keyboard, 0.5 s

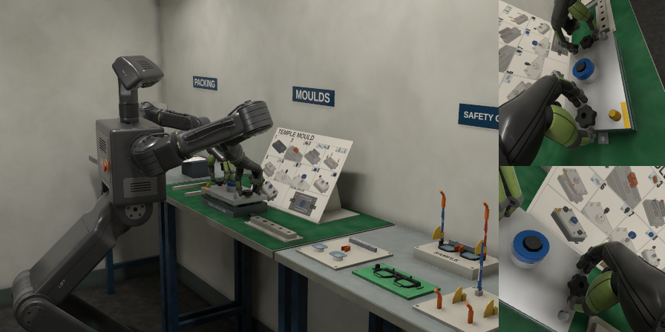R -6 517 2056, 1 100 3, 81 -2 59, 47, tips 15 15 124, 24 78 125, 6 77 125, -10 40 66, -21 39 59. L -114 513 2219, 0 100 -2, -81 1 59, 46, tips 15 -16 125, 24 -77 126, 7 -77 126, -10 -40 66, -22 -39 60. Base. Camera 600, 0 20 98, 100 1 0

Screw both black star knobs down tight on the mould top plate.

R> a1 f1 q37 x1 thumb 1 1 0 L> q36 j1 x1
